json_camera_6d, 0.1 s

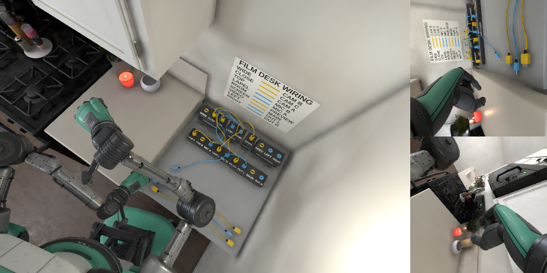R -301 -58 605, -9 -21 97, -80 -56 -20, 13, tips 15 27 124, 15 67 126, 6 44 74, -10 40 66, -21 39 60. L -279 143 876, -30 -43 85, -94 28 -19, 10, tips 15 -29 124, 15 -64 126, 6 -44 74, -10 -40 66, -21 -39 59. Base. Camera 1028, 8 -35 -93
{"right": {"position": [-0.301, -0.058, 0.605], "rotation": [-0.590, 0.799, 0.116, -0.802, -0.563, -0.197], "gripper": 0.013, "thumb": [0.015, 0.027, 0.124], "index": [0.015, 0.067, 0.126], "middle": [0.006, 0.044, 0.074], "ring": [-0.010, 0.040, 0.066], "little": [-0.021, 0.039, 0.060]}, "left": {"position": [-0.279, 0.143, 0.876], "rotation": [0.156, 0.858, 0.489, -0.942, 0.279, -0.189], "gripper": 0.010, "thumb": [0.015, -0.029, 0.124], "index": [0.015, -0.064, 0.126], "middle": [0.006, -0.044, 0.074], "ring": [-0.010, -0.040, 0.066], "little": [-0.021, -0.039, 0.059]}, "base": [0.000, 0.000, 0.000]}

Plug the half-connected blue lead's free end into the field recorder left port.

{"right": {"position": [-0.278, -0.036, 0.648], "rotation": [-0.657, 0.754, -0.001, -0.736, -0.643, -0.212], "gripper": 0.013, "thumb": [0.015, 0.027, 0.124], "index": [0.015, 0.066, 0.126], "middle": [0.006, 0.044, 0.074], "ring": [-0.010, 0.040, 0.067], "little": [-0.021, 0.039, 0.060]}, "left": {"position": [-0.281, 0.148, 0.878], "rotation": [0.155, 0.859, 0.487, -0.940, 0.279, -0.194], "gripper": 0.009, "thumb": [0.015, -0.030, 0.124], "index": [0.015, -0.065, 0.125], "middle": [0.006, -0.044, 0.074], "ring": [-0.010, -0.041, 0.065], "little": [-0.021, -0.040, 0.059]}, "base": [0.000, 0.000, 0.000]}
